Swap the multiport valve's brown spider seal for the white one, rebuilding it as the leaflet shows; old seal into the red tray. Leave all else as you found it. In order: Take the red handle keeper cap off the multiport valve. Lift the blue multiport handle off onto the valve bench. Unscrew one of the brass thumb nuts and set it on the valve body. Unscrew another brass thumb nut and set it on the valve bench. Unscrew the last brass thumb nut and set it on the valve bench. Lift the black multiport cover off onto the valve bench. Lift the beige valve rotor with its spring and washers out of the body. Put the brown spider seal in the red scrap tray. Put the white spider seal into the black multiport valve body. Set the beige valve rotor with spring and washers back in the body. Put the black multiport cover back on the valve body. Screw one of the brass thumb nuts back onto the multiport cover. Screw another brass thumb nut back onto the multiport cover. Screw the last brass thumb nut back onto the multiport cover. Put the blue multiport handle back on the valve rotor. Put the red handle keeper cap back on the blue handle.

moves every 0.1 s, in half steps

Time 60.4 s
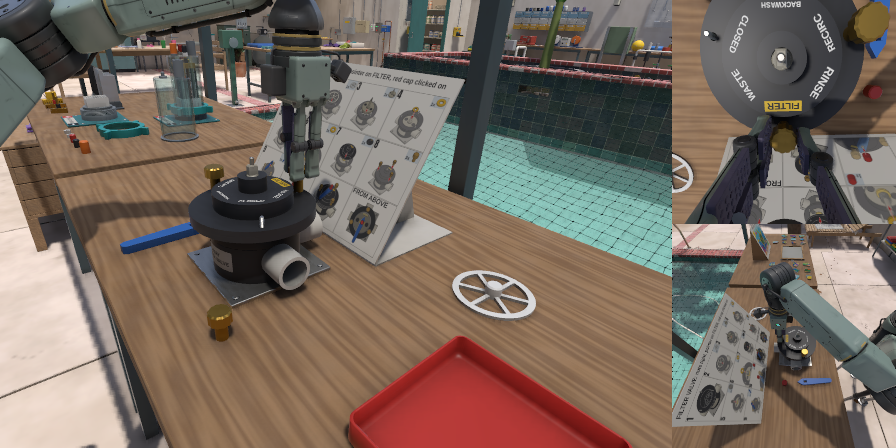C526 R486546391500600500432500573025e400508395

R503500500501390498500e502506504
R503500500500390500500e502502501
R502500501500390500500e503500500
R502500501500388500500e500496497
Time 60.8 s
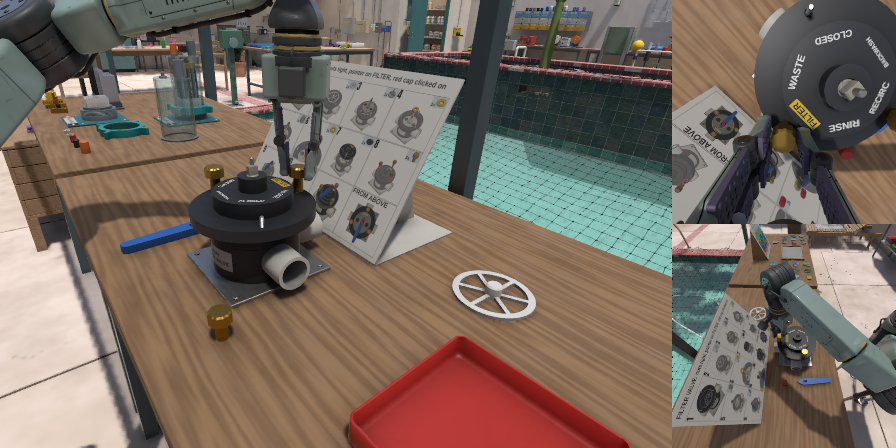C526 R487546391500600500400500499025e400509395

R502500501500390500500e501498498
R502500501502390501500e501496498
R502500501502388501500e499490494
R502500501500398500500e500496497
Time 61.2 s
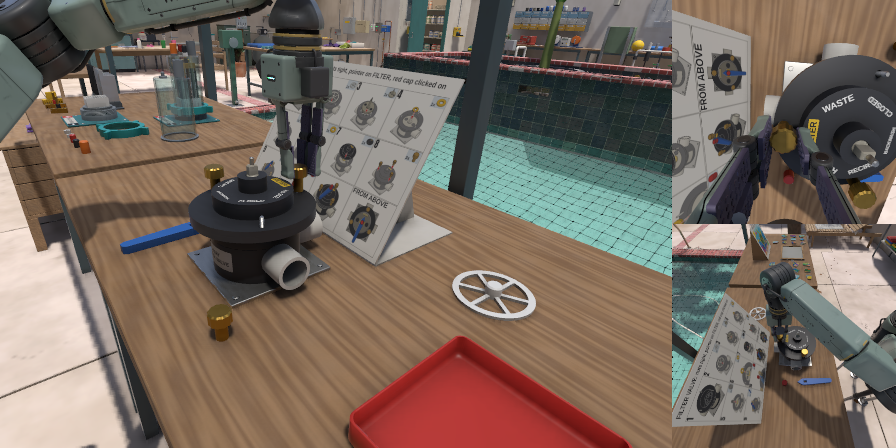C526 R487546391500600500433500425025e399507394

R502500501500436500500
hold
hold
hold
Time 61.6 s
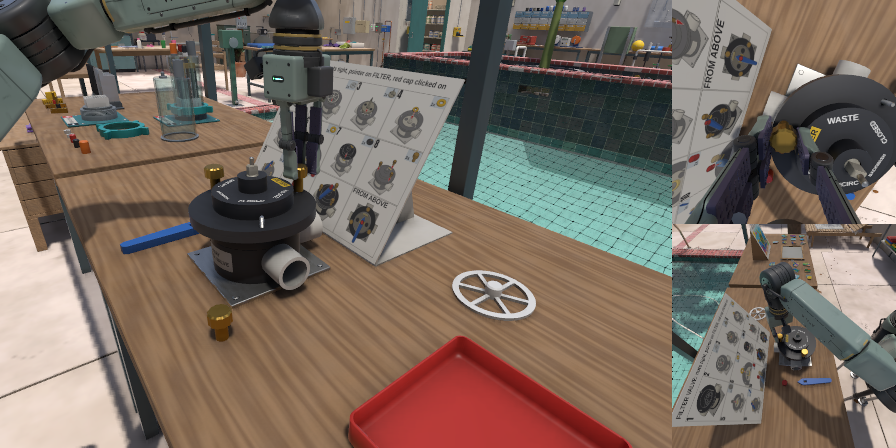C526 R487546391500600500449500414025e399507394

R500500500500546500511e506522512
R500500500500592500500
R502500501500608500500
R500500500500612500500
